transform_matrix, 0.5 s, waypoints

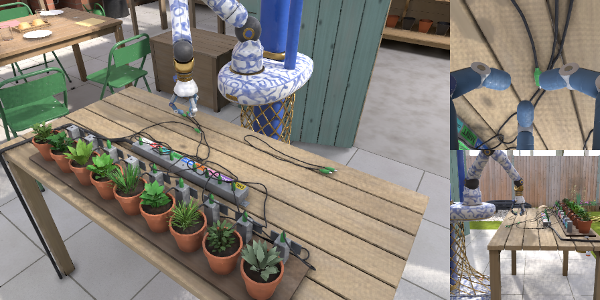R 425 -34 75, 1 0 -100, -62 78 -1, 32, tips 0 -24 133, 21 12 133, -20 12 133. Base. Camera 1262 795 736, -64 -49 -58, -60 80 -1
matrix: -0.781 -0.625 0.012 0.425 -0.625 0.781 -0.004 -0.034 -0.007 -0.011 -1.000 0.075; gripper: 0.032; thumb: 0.000 -0.024 0.133; index: 0.021 0.012 0.133; middle: -0.020 0.012 0.133
base: 0.000 0.000 0.000

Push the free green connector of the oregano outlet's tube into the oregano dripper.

matrix: -0.876 -0.483 0.006 0.402 -0.483 0.876 -0.002 -0.043 -0.004 -0.004 -1.000 0.034; gripper: 0.033; middle: -0.021 0.012 0.132
base: -0.001 0.000 0.000
